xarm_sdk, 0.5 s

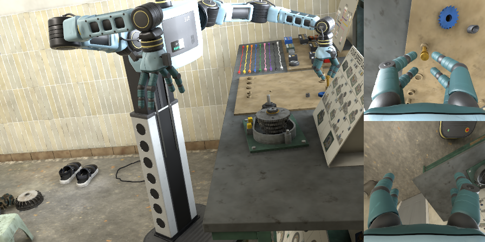R 388 -438 315, 0 0 -100, 0 100 0, 112, tips 19 -66 131, 19 66 131, -19 66 131, -19 -66 131. L 476 516 73, 0 0 -100, -71 -70 0, 27, tips 19 21 131, 19 -22 131, -19 -21 131, -19 21 131. Base. Camera 1171 -1222 677, -63 68 -37, 77 62 -16
right.set_servo_cartesian([388.2, -437.9, 314.6, 179.9, -0.1, -180.0])
right.set_gripper_position(850)
right.move_thumb(18.6, -65.9, 131.2)
right.move_index(18.6, 65.7, 131.2)
right.move_middle(-18.6, 65.7, 131.2)
right.move_ring(-18.6, -65.7, 131.2)
left.set_servo_cartesian([476.2, 516.2, 73.3, 179.9, 0.0, -45.6])
left.set_gripper_position(203)
left.move_thumb(18.5, 21.2, 131.5)
left.move_index(18.6, -21.6, 131.3)
left.move_middle(-18.6, -20.9, 131.0)
left.move_ring(-18.6, 21.0, 131.1)
base.move(0.0, 0.0, 0.0)

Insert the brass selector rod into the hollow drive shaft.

right.set_servo_cartesian([388.2, -437.7, 314.6, 179.9, -0.1, -180.0])
left.set_servo_cartesian([476.1, 516.3, 73.3, 180.0, 0.0, -45.6])
left.set_gripper_position(0)
left.move_thumb(18.5, 9.5, 131.5)
left.move_index(18.6, -12.3, 131.3)
left.move_middle(-18.6, -11.7, 131.0)
left.move_ring(-18.6, 11.7, 131.1)
base.move(0.0, 0.1, 0.0)
